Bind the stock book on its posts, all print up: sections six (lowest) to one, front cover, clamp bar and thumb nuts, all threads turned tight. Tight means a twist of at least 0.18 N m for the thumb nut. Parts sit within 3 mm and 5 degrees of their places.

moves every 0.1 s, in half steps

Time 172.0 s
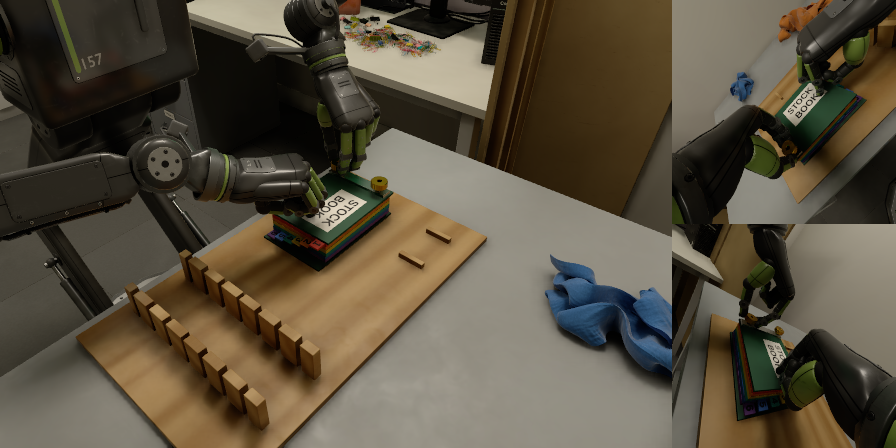C540 R490610391541590514585456529000t521544581i517548625m506544574r490540567l477539560e385571338 L502606420500600500452500588016t517472624i524440626m507443625r491460559l479461553e517534510

Ri499505501 L501498507500574500500t499477492i497518493m498513494r499499498l500499498
Ri499505501 L502498506501566502500
Ri499505501 L504498505501560502500e499506514
L503498503500560500500e505530512
L503498503498560501500r500498499l500499499e508554506
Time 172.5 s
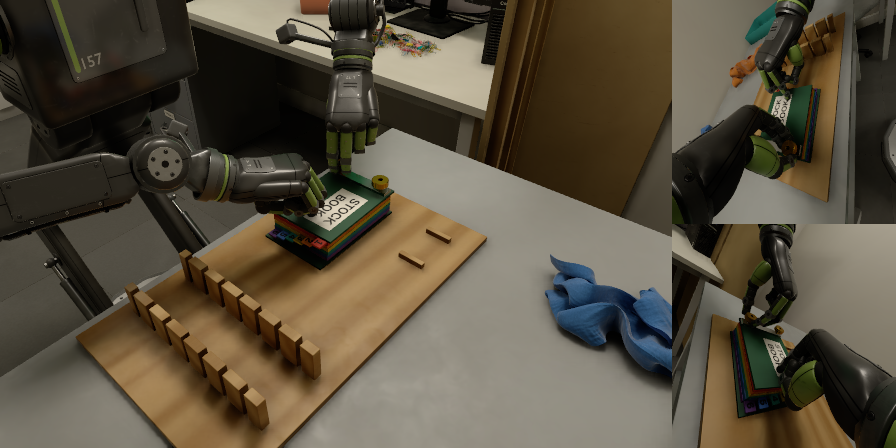C540 R489610392541590514585457529000t521544580i517551625m506544574r490540567l477539560e385571338 L502606420500600501512499599016t516472624i524440626m505443625r490459557l479460552e516535515

L502498506500562503500e509554498
L502498506501568502500
L501498504501574502500
Ri499502500 L501498504501576502500
L501498504501578502500
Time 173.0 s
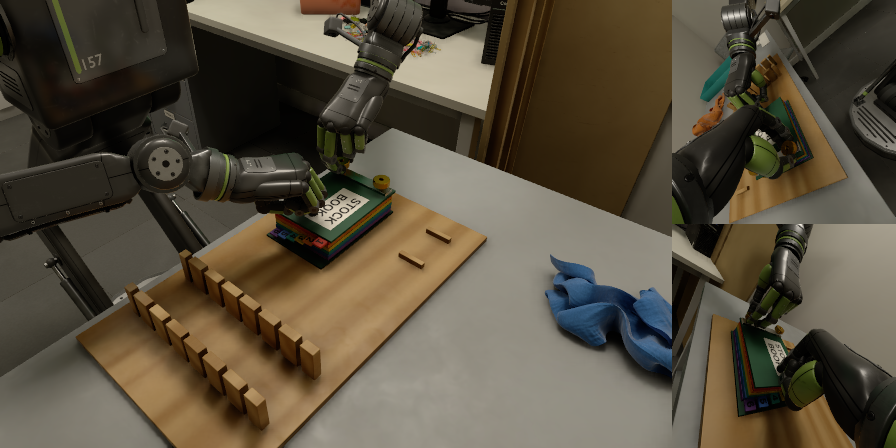C540 R490610392541590514585457529000t521544580i516552626m506544574r490540567l477539560e385571338 L502606421500600500569500573016t515472624i524440626m505443625r490458556l478459551e519546509

L501498504500578500500
R499514496i500501500 L501498504502578499500e506508434
L501498504503576500500
Ri500500499 L501500504503576500500e499498429
L498498504503578500500
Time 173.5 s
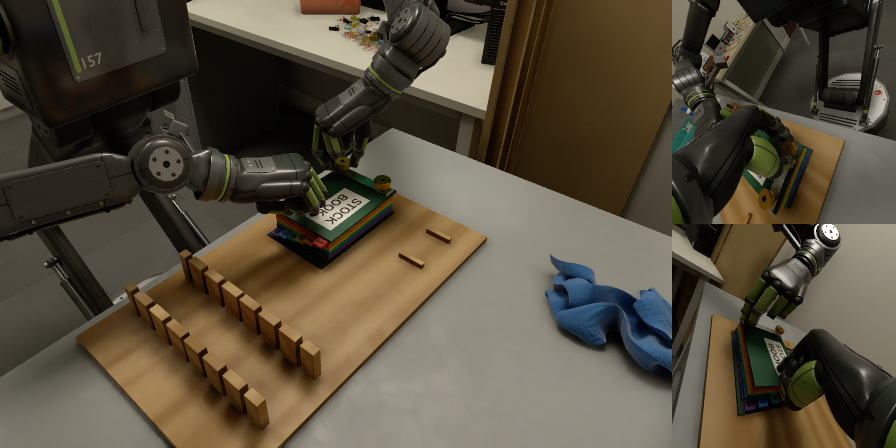C540 R490610392541590514585456529000t521544580i517552626m506544574r490540567l477539560e385571338 L502606421500600499599500510016t514472624i524441626m505443625r490458556l478459551e520548492

L500498503503578500500
L500500503503576500500e489490433
Ri500499499 L500498503500576500500t501479494i497515495r500499500l500499500
Ri500499499 L500498503500570500500t502476492i497516494m500513493
Ri500499499 L500500503502560499500t501478494i497514495m500512494
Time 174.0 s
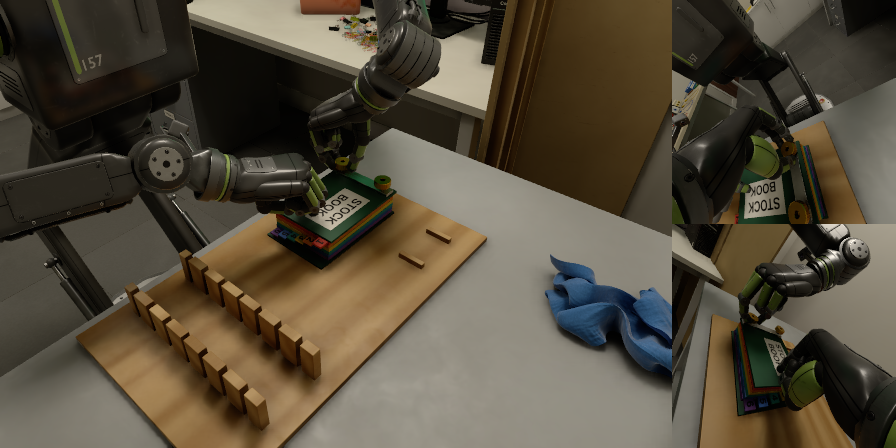C540 R490610392541590514585456529000t521544580i517552626m506544574r490540567l477539560e385571338 L502606422499600500583501444016t514473624i524442626m505443625r490457556l478458551e518547476

Ri500499499 L500500500502546499500t501483495i498511495m500509495e491492471
Ri500499499 L500498500500532500500t501482495i498512495m500510495
L500498500500518500500t502479494i498513495m500511495
Lt502476493i497514495m500512494
Lt502475492i497515494
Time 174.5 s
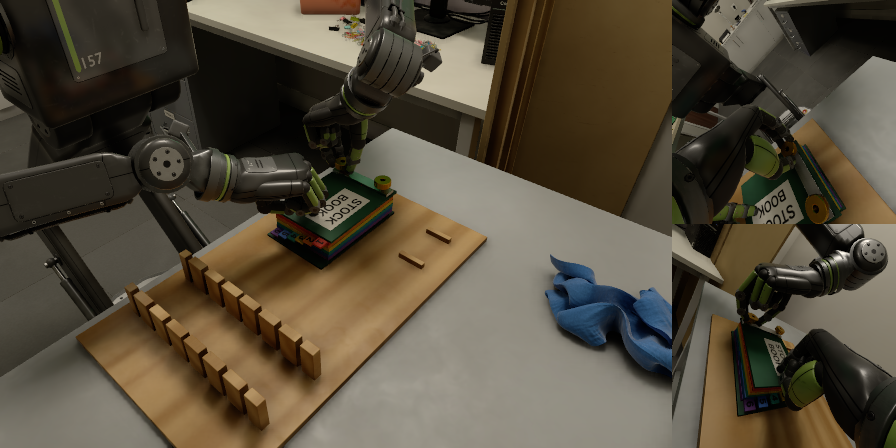C540 R490610392541590514585456529000t521544580i517551625m506544574r490540567l477539560e385571338 L502606422499600501565501424016t514474624i524442626m506443625r490457556l478458551e516546471

Ri500498499 Lm499513493
Lt502480494i498512496m499510495
L498498501499496498500t501492498i498504498m499504498
Ri500498499 L498498501497490497500t500501500i499499500m500499500
Ri500498499 L500496500499482498500t500503500i499497500m500497500
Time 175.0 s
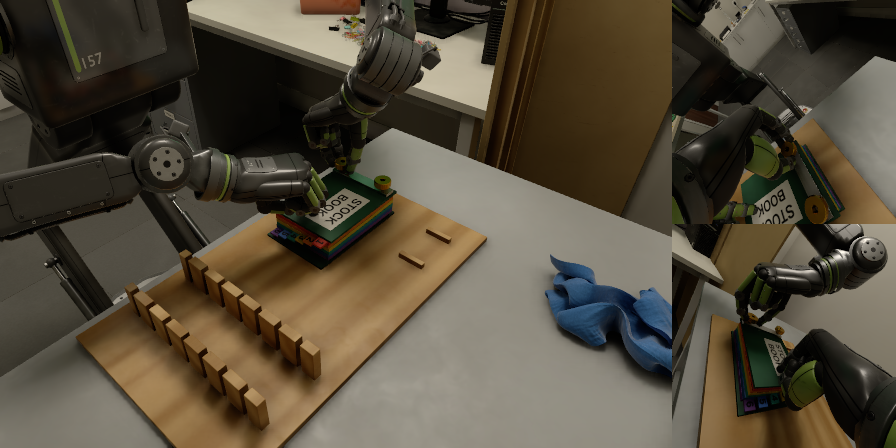C540 R490610392541590514585456529000t521544580i517551625m506544574r490540567l477539560e385571338 L502606422500600500567500426018t513475624i524441626m506442625r490457556l478458551e516546472

Ri500498499 L500496500500472500500t500504500i500495500m500495500
Ri500498499 L500496500500458500500t501511499i501485499m500484499r500500503l500501501
Ri500498499 L500496500498442501500t501508500i500486499m500483499r500503506l501503503e510498542
L498498501498428501500t501502500i500491500m500489500r500501504l501502506
L500498500500418500500t501496500m500498500r500502506l501501504
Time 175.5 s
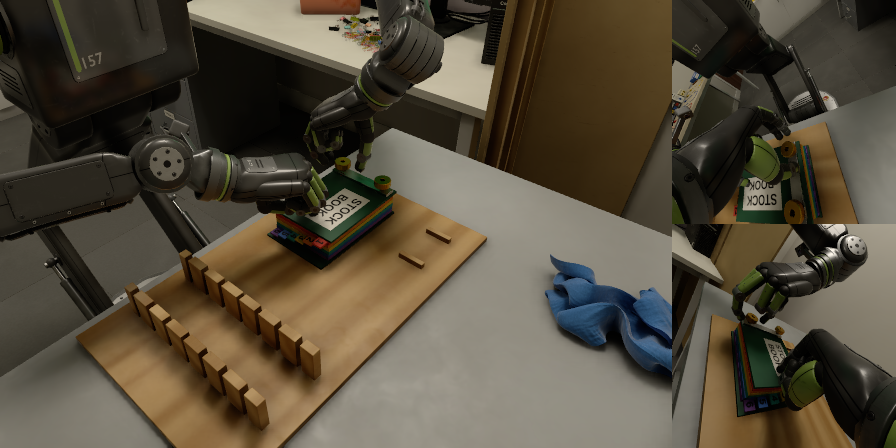C540 R490610392541590514585456529000t521544580i517551625m506544574r490540567l477539560e385571338 L502606422501600500593499463044t514484624i524426625m507425625r490459561l478460554e519546481

L499498498500414500500t501496500r500501505l500500502e509500572
L499498498498414501500m500502500r500502503l500500502
L500498500498412501500r500500502e503496580
L500496500498412501500
L500496500500414500500l500500502e494486575
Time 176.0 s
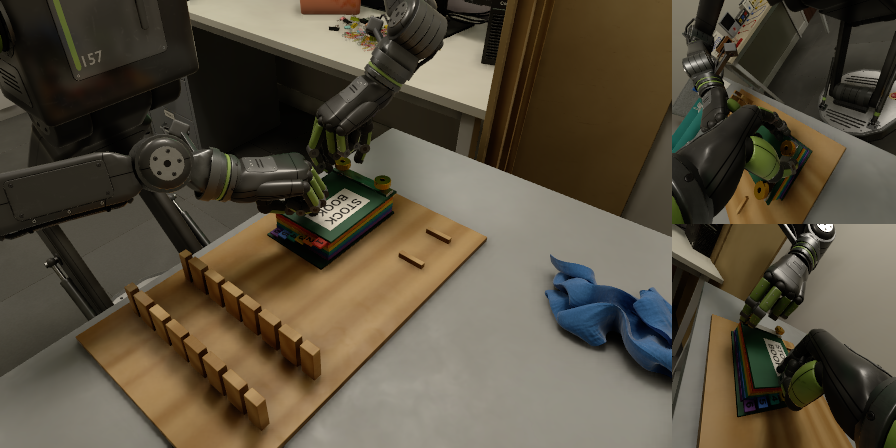C540 R490610392541590514585456529000t521544580i517550625m506544574r490540567l477539560e385571338 L502606421501600500591500541039t515480624i524426626m507427625r490460565l478460557e520546501

L499498498500414500500
L499498498498412501500
Ri500499499 L499496498498414501500e487470552
Ri500499499 L499498498498422501500l501501501
L497496497500432500500e490460519
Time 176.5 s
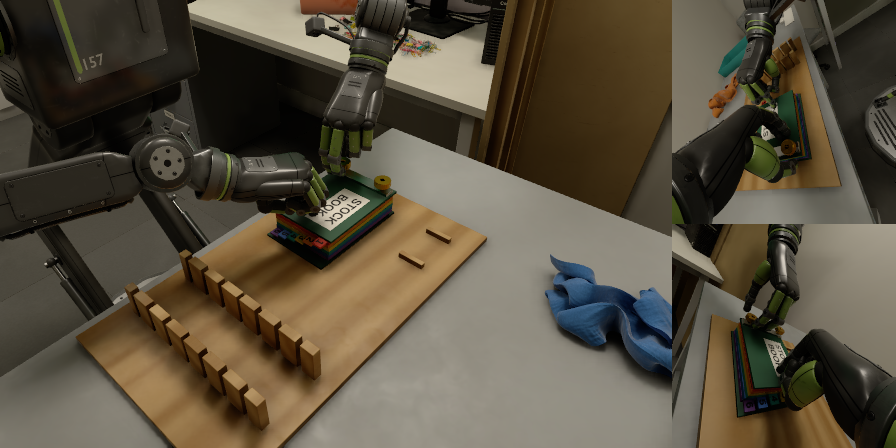C540 R490610392541590514585456529000t521544580i517550625m506544574r490540567l477539560e385571338 L503606421501600500536500593039t515480624i524426626m507427625r490460566l478461559e517540515

L496498498500436500500e494478511
L496498498500436500500e499506511
L497500500500436503500e504532507
L500498497498430501500e507540496
L500498497500420500500
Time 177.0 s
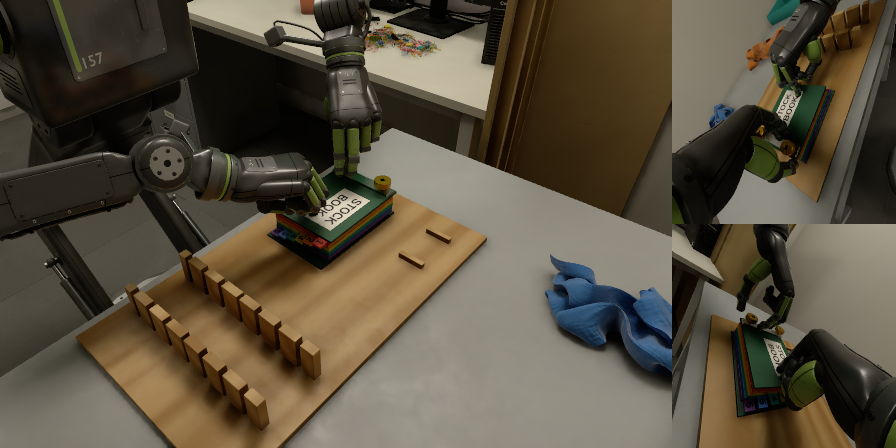C540 R490610392541590514585456529000t521544580i517550625m506544574r490540567l477539560e385571338 L502606421500600500477500597039t515480624i524426626m507427625r490460566l479461560e517542517

Ri500500499 L500498497500414500500
L502496496500412500500
L499498496500412500500
L497500497500412500500
L497500497500412500500e500490397
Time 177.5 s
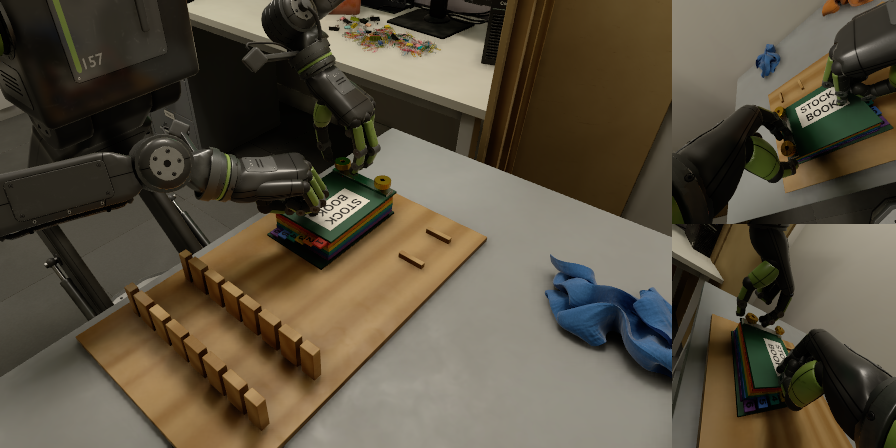C540 R490610392541590514585456529000t521544580i517550625m506544574r490540567l477539560e385571338 L503606421500600499414500551039t515480624i524426626m507427625r490460566l479461560e520544499

L500500497501412502500e494484402
L500498497503416500500e489482409
L497500500503424500500e484468421
L497498500501438502500e480456438
R496516495 L500498500500454500500e482460458
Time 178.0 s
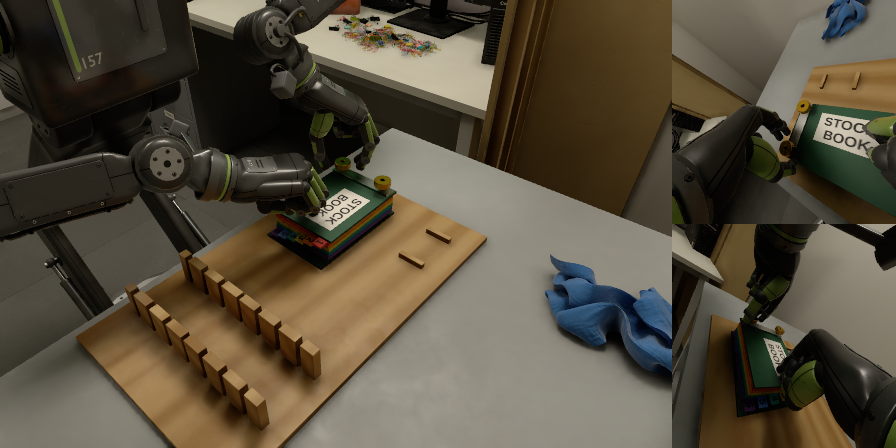C540 R490610392541590514585456529000t521544580i517551625m506544574r490540567l477539560e385571338 L503606420500600499402500482039t515480624i524426626m507427625r490460566l479461560e517537477

L500498500500470500500e486474472
R496514495i500500499
hold
hold
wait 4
L501500502t500495500i500506500m500504500
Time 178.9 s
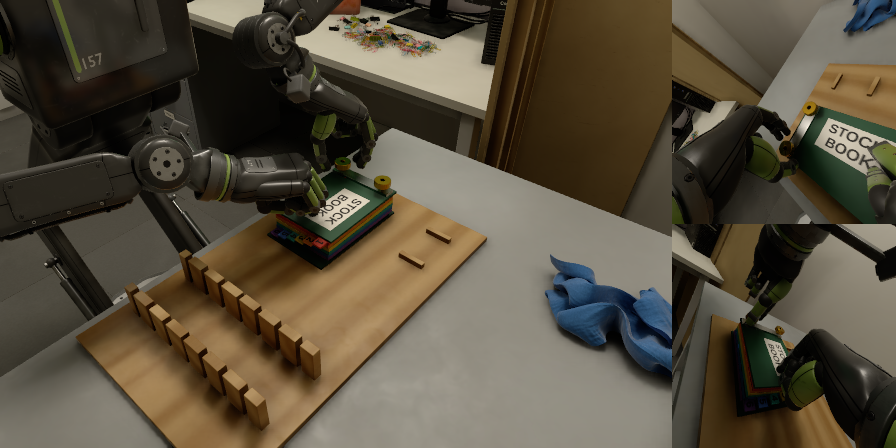C540 R490610392541590514585456529000t521544580i517551625m506544574r490540567l477539560e385571338 L503606420500600499405500469039t515480624i524426626m507427625r490460566l479461560e515534474

L503502503503500500500
L501502504i500506500m500504500
L500500503t500496500i500506500m500504500
Li500506500m500504500
Ri500499499 Lt500496500i500506500m500504500
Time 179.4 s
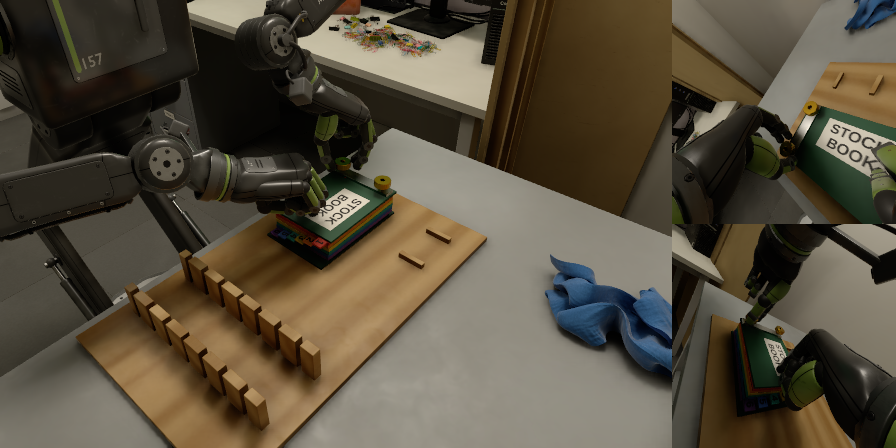C540 R490610392541590514585456529000t521544580i517551625m506544574r490540567l477539560e385571338 L503606421500600501405500469025t515474624i524436626m507433625r490460566l479461560e515534474

Ri500499499 Lt500501500i500506500m500504500
Li500506500m500504501
L500498500500510500500i500506500m500504501
L498498501500524500500i499501499m500505500
L498498501499540498500m500506499
